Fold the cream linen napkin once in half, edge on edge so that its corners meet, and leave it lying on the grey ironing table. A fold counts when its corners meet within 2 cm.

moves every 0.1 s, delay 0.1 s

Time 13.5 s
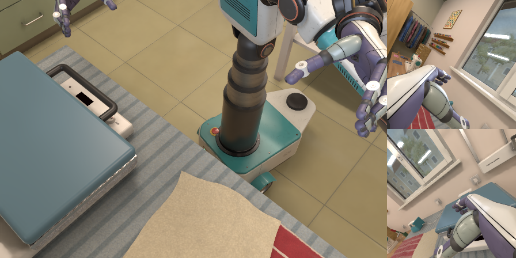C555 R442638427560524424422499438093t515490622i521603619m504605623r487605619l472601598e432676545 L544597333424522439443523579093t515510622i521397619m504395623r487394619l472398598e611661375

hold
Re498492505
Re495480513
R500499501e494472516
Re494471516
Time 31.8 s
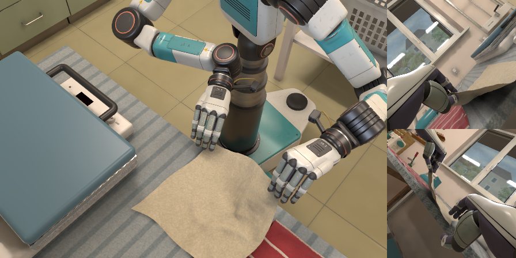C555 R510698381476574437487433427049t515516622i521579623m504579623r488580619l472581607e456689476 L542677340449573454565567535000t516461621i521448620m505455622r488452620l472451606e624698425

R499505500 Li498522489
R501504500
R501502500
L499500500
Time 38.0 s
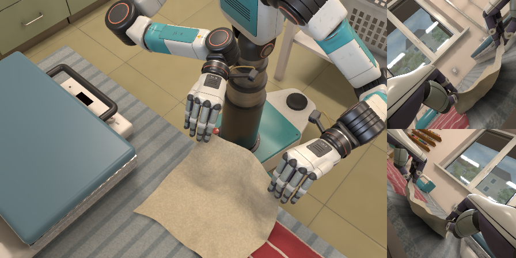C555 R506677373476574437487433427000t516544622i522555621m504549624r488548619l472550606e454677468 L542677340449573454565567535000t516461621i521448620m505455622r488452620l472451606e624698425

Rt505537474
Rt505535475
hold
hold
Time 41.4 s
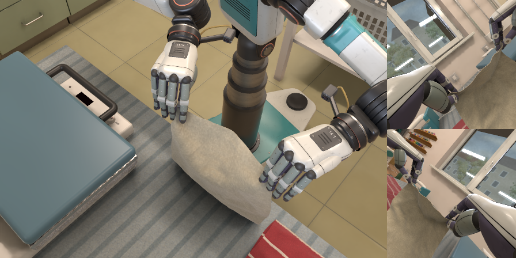C555 R491650361490582444485443419000t516549621i524557622m504546622r488548619l472550606e442632468 L530649326450582473573557538000t516461621i521448620m505455622r488452620l472451606e624668389

R481531477504500500500 L480531478502500497500e494487487
R483529479503500499500 L482529479501499498500
R482528481502500499500 L482527480501499498500t505464477
R484524485502500500500 L484523484501500498500
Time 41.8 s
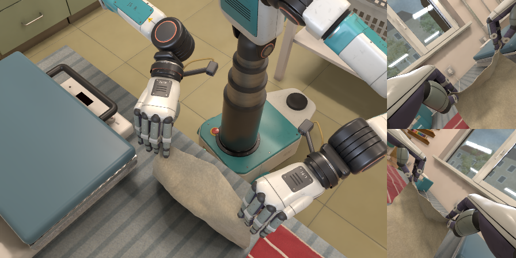C555 R483664351491585449485448416000t516549620i524557622m504546622r488548619l472550606e445639465 L522664316454585476575552541000t516461621i521448620m505455622r488452620l472451606e622662384

R489517490502500500500 L490517490500500498500
R498510499 L498511499500500499500
R506507507 L505508507
R514507515499500500500 L514507516499500501500
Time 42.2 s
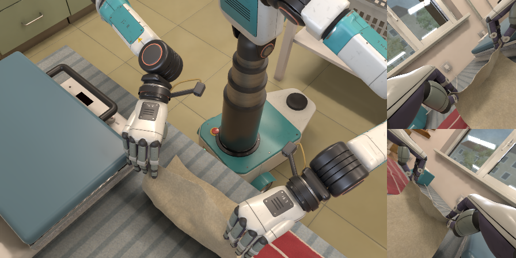C555 R479671348491587451485450415000t516549620i524557622m504546622r488548619l472550606e445642464 L518670313456587477576550541000t516461621i521448620m505455622r488452620l472451606e620660382

R519509521 L520508521
R521510523499500501500 L521511523500500501500e514521526
R520512522 L519513521500500501500
R515513517499500500500 L516513517
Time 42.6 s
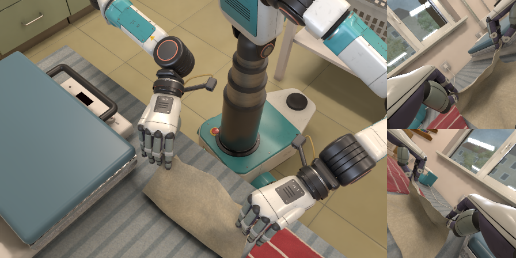C555 R486675356491586449485449415000t516549620i524557622m504546622r488548619l472550606e443647467 L525675321455586476576552540000t516461621i521448620m505455622r488452620l472451606e625669391

R510512512498500500500 L511511512499500501500
R505507506 L505506506
L501502502
hold
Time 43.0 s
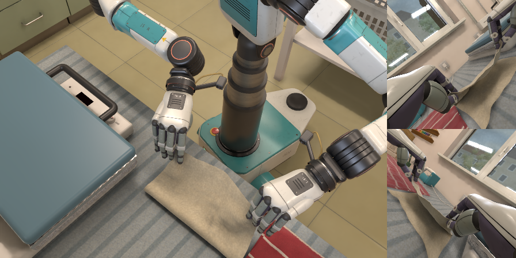C555 R491679361491585448485447417000t516549620i524557622m504546622r488548619l472550606e443652468 L530679326453585474575553540000t516461621i521448620m505455622r488452620l472451606e628675399

hold
hold
hold
hold
R497505504499500500500 L501505505500500501500
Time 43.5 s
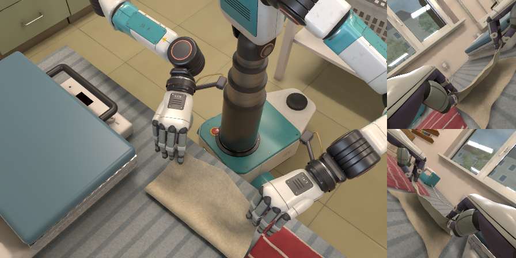C555 R491679361491585448485447417000t516549620i524557622m504546622r488548619l472550606e443652468 L530679326453585475575553540000t516461621i521448620m505455622r488452620l472451606e628675399

R494511508 L502511511500500502500
R493516510499500500500 L501515513
R493520508e495512510 L500518511
R495520505e498510506 L501519507
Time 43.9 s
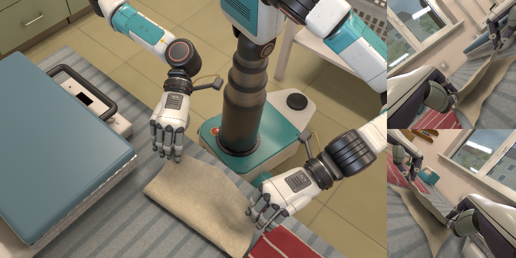C555 R489685364491584447485446417000t516549620i524557622m504546622r488548619l472550606e441657473 L530685330452584475574554540000t516461621i521448620m505455622r488452620l472451606e630679404

R498516503e500510504 L501516505
R499513501e501508502 L500512502
R499509501 L500509501
R500504501
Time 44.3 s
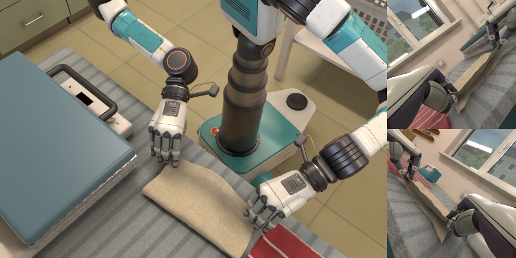C555 R488692365491584447485446417000t516549620i524557622m504546622r488548619l472550606e441661474 L530692332452584475574554540000t516461621i521448620m505455622r488452620l472451606e630681407

R500501501 L500501501
hold
hold
hold
R500498499t506532477i496479491m502491494 L499498500t505464479
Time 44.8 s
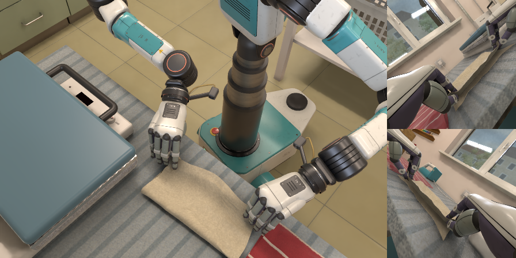C555 R487693365491584447485446417000t516549620i524557622m504546622r488548619l472550606e441661474 L530692332452584475574554540000t516461621i521448620m505455622r488452620l472451606e630681407

R500497498t503520486i496485494m501499498r499506501l499505501 L498498499t503474486i498513494m500501498r499494501l499495501
R500497497t501496498i497500499m500512500r499513501l500510502 L497498498t500496497i500495501m499485503r499488501l498486502
R500497497t501478502i500511501m500519502r500518501l500519502 L498497499t500513501i501483503m499476503r499478500l500480502
R500497498t500474503i500511501m499523502r500516500l500515501 L499497500499500500500t500518501i502485502m500480501r500483499l501483501
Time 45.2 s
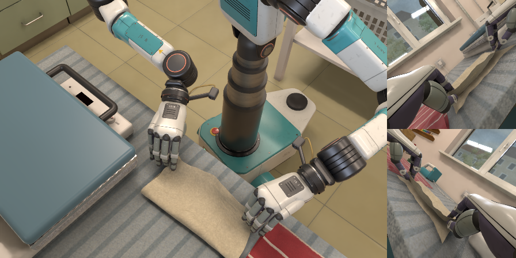C555 R487692364491584447485446417000t516548619i521560622m504549621r487556620l472557608e441660473 L529692332452584475574554540000t515459620i519444621m504448623r487445621l470442607e629681406

R501497500t499475503i500511501m500518501r501509499l501508500 L499497501t500518502i502486501m500488499r501490499l502489500
R503498502t499489501i500504501m501508500r500506499l501505500 L501497503t500508500i500495500m500495498r501496499
R506498505t500498500i500501500l501504500 L504498506t500501500
R508498508i500499500 L507498509
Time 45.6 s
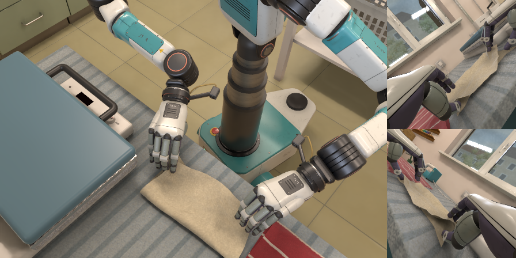C555 R489691365491584447485446417033t515524622i521571623m504571623r487570620l473571608e441660473 L530691333452584474574555539031t515476622i521429623m504430623r488430620l472428608e630681407

R510498509 L509498511
R511497511 L510497512
R512497512e499499500 L510497512
R507498508 L507497508
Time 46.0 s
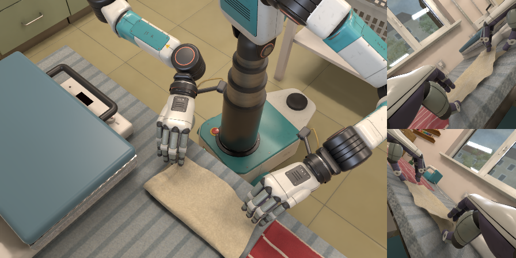C555 R493690369491584447485446417031t515525622i521570623m504570623r487570620l473572608e442661473 L533690337452584474574555540030t515475622i521429623m504430623r488430619l472428608e631682411

hold
hold
hold
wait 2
R506494504t500497500i500503500m500503500r500503500l500503500 L504495506t500504500i500497500m500496500r500496500l500496500
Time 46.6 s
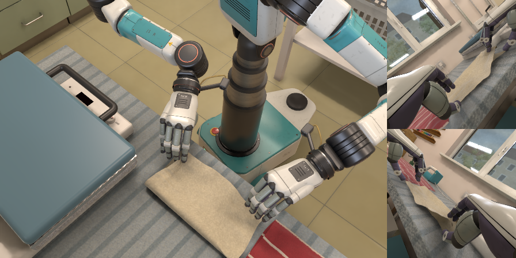C555 R494690370491584447485446417031t515525622i521570623m504570623r487570620l473572608e441661473 L535689338452584474574555540030t515475622i521429623m504430623r488430619l472428608e632683414

R513487508t500494500i500506500m500506500r500507500l500507499 L508488512t500507500i500493500m500493500r500492500l500493499
R520478512t500491500i500509500m500509500r500510500l500509499 L513479517t500510500i500490500m500490500r500489500l500490498e509494514
R525471513t500489500i500511500m500511500r500511500l500510498 L515472520t500512500i500489500m500489500r500489500l500491498
R525467511t500489500i500510500m500510500r500510500l500508498e507481486 L514467521t500510500i500491500m500491500r500491500l500491498
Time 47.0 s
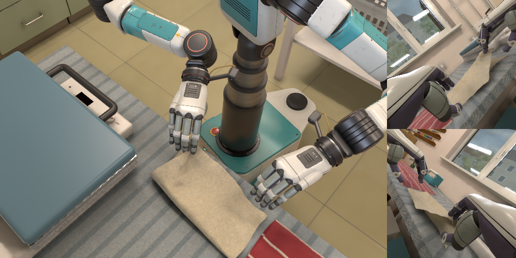C555 R503681374491584446485446417048t515517622i521579623m504579623r487580620l473581607e443657470 L540681345452584474574555540049t515484622i521420623m504420623r488419619l472418606e636681420

R521467509l500507498e508479486 L511467518
R517471507e508483488 L508471514
R512479504 L505478509i500499500
R507488501 L502489504
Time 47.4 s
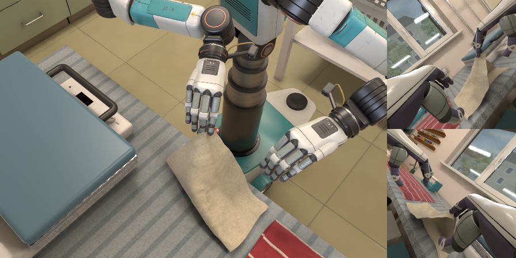C555 R510669377491584447485446417062t515509622i522586623m504586623r487586620l473588605e446650465 L544668351452584474574555540061t515490622i521415623m504414623r488414619l472413605e638679422

L501497501
L501499501
L501499500
hold
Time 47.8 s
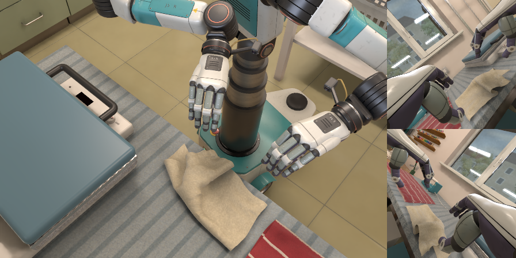C555 R510668377491584447485446417062t515509622i521586623m504586623r487586620l473588605e446649464 L544668352452584474574555540061t515491622i521414623m504414623r488414619l472413605e638678422

hold
hold
hold
hold
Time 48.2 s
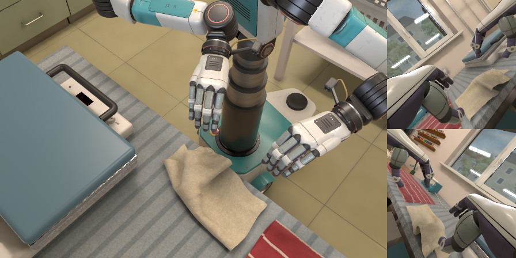C555 R511668377491584447485446417062t515509622i521586623m504586623r487586620l473588605e446649464 L544668352452584474574555540061t515491622i521414623m504414623r488414619l472413605e638678422

hold
hold
hold
hold
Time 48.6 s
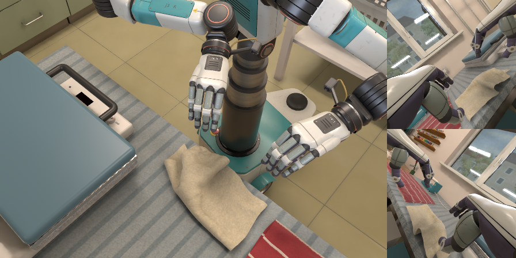C555 R511668377491584447485446417062t515509622i521586623m504586623r487586620l473588605e446649464 L544668352452584474574555539061t515491622i521414623m504414623r488414619l472413605e638678421

L500500500
hold
hold
hold
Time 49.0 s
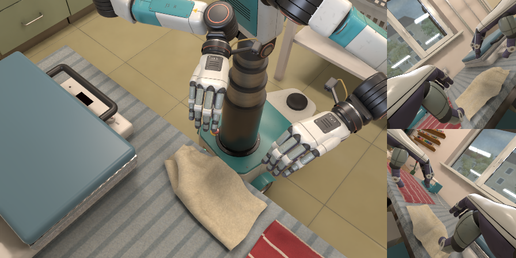C555 R511668377491584447485446417062t515509622i521586623m504586623r487586620l473588605e446649464 L544668352452584474574555540061t515491622i521414623m504414623r488414619l472413605e638678422

R498506502500501502500 L499507500499499499500
R497514504501503504500 L498515500497498497500
R495522505503504506500 L496522500495496496500
R494529506503505508500e506514497 L495528499493495495500
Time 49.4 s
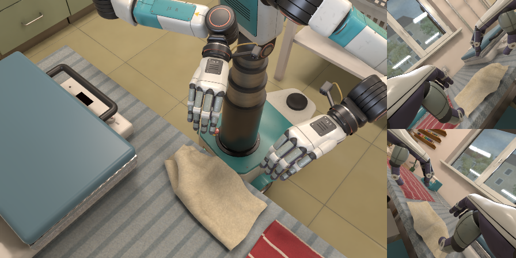C555 R509672378486584448485446417062t515509622i521586623m504586623r487586620l473588605e447650464 L543672351455584470574554540061t515491622i521414623m504414623r488414619l472413605e638679423

R493531507503506509500e508527499 L495532500493495494500
R494530507504506509500e510536501 L495532500493494494500
R495527506503505508500e510534503 L496527499493495494500
R495523505502504507500e509528503 L497522499495496495500
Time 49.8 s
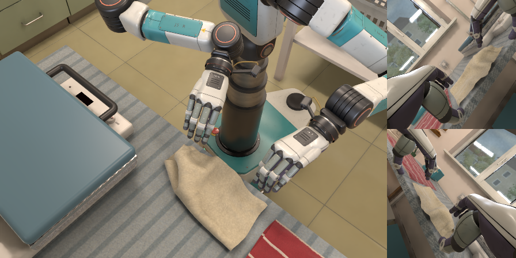C555 R506687381469584455485449415062t515509622i521586623m504586623r487586620l473588605e451665464 L541688350467584456576551540061t515491622i521414623m504414623r488414619l472413605e636685429

R496518504502503505500e507520503 L497517500496497497500
R498512503502502503500e506514502 L498512500497498498500
R499505501501501502500 L499506500
hold
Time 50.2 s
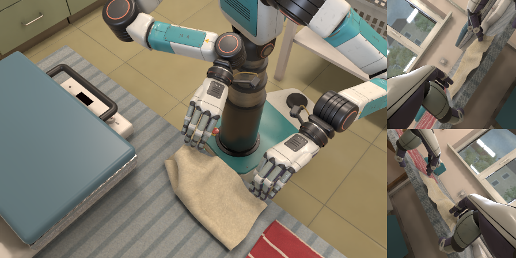C555 R504693383463583458485450415062t515509622i521586623m504586623r487586620l473588605e453671465 L540693350471583452576550541061t515491622i521414623m504414623r488414619l472413605e633689431

R500500500
hold
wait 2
R499503497500502503500e506504497 L495502501497504498500
R498507493501504506500e511508495 L491505501494508497500
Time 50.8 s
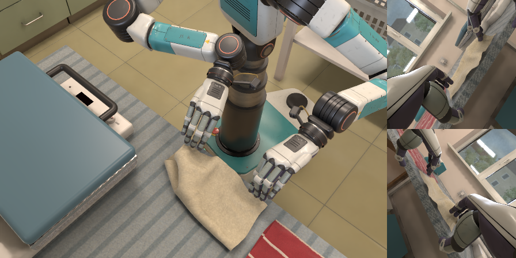C555 R504693382461582459485450415062t515509622i521586623m504586623r487586620l473588605e454672464 L539694350471582451578550538061t515491622i521414623m504414623r488414619l472413605e634689430

R498508494501504507500e512509495 L491507500493510498500
R500507498501503506500e511509497 L494508501494511498500
R500509499501502503500e508511500 L496509500497510499500
R499509499500501501500e505512503 L498509498499508500500
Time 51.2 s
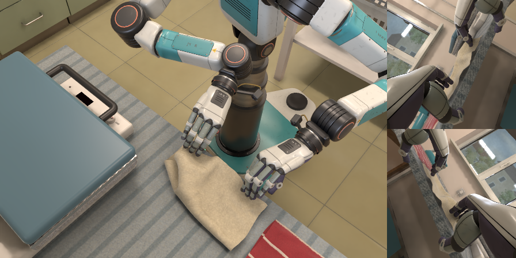C555 R503697380452579462485450414062t515509622i521586623m504586623r487586620l473588605e459676463 L537697350466579449584550521061t515491622i521414623m504414623r488414619l472413605e638681427

R500507501e503512505 L500506499
R500503502e503511505 L501503501500501500500
R502501503e504511504 L503502503
R504500505e504510504 L505501504e501501508
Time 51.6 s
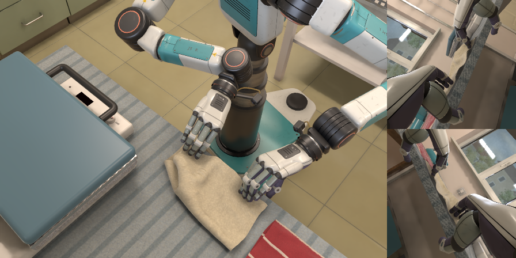C555 R503699381452579462485450415062t515509622i521586623m504586623r487586620l473588605e460681465 L537699350464579451585550518061t515491622i521414623m504414623r488414619l472413605e640677425

R506500507e505510504 L507499506e501503512
R506500508e505511504 L509499507e502502514
R506500509e506511504 L509500507e502502514
R506500508e506510504 L507499507e501503513
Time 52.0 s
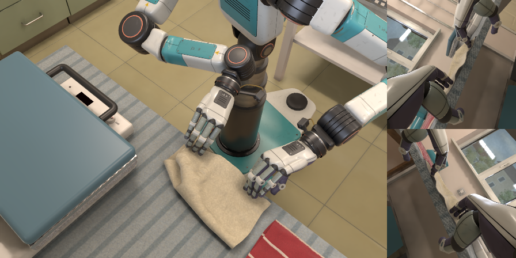C555 R506699384452579462485450415062t515509622i521587623m504586623r487586620l473588605e463686467 L540699353464579451585550518061t515491622i521414623m504414623r488414619l472413605e640678431

R504499506i499499500e506510504 L505499505e499505511
R503498504e505509504 L504499503e498506508
R501494502e505506502 L502494502
R500489501e503504501 L501489500501500500500
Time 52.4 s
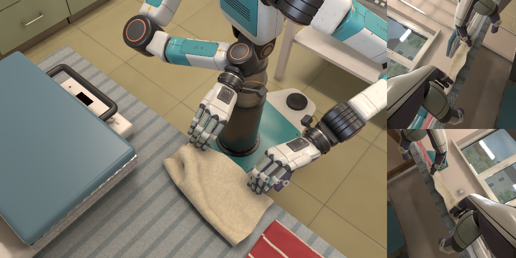C555 R507699386452579462485450415062t515509622i521586623m504586623r487586620l473588605e464689468 L542699354464579451585550518061t515491622i521414623m504414623r488414619l472413605e640680435

R498487501497498496500i501500500 L503487497504500503500e498503498
R495489502494495493500 L506488493507499506500e494510500
R491493503493493491500 L510493489508499508500e495508499
R491497504493493491500e485513527 L512498487508500508500
